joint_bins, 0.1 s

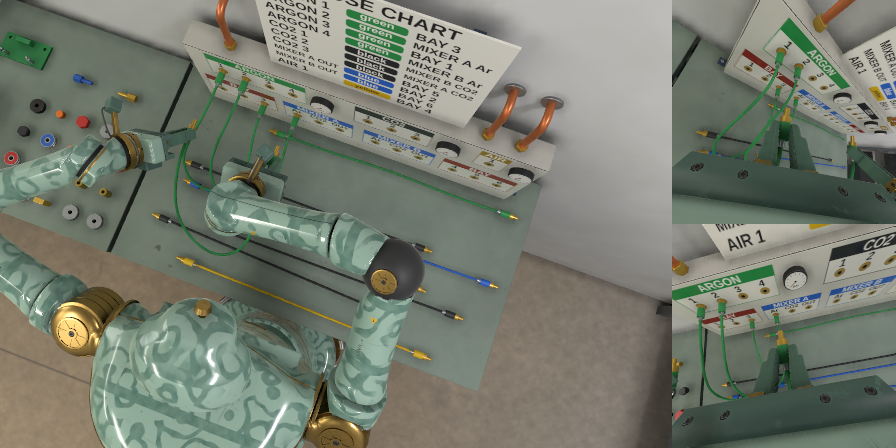R joints 136 2 -102 105 -126 94 -105, 487 58 1091, 64 0 -77, 1 -100 0, 15. L joints 124 80 -100 134 -116 61 -124, 485 247 1075, 64 -40 -65, 0 -85 52, 15. Torso joints 266. Base. Camera 267 -160 2072, 15 5 -99, 35 -94 0

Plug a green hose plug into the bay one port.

128 128 128 128 128 128 128 0 128 128 128 128 128 128 128 0 128 126 142 128
